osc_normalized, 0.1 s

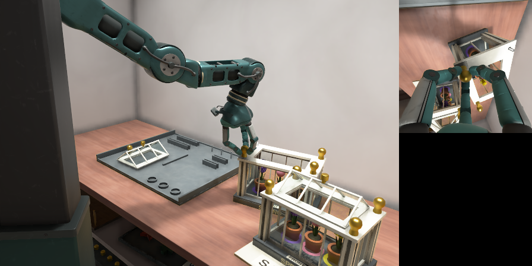R 276 -509 184, 4 -29 -96, 12 -95 29, 17, tips 0 -17 152, 15 8 152, -15 9 153. Base. Camera -649 -270 573, 94 -10 -34, -10 -100 2

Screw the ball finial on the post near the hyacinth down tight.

[0.000, 0.000, 0.000, 0.005, -0.001, -0.313, 0.96, 0.000, 0.000, 0.000, 0.000, 0.000, 0.000, 0.000, 0.000, 0.000, 0.000, 0.000, 0.000]
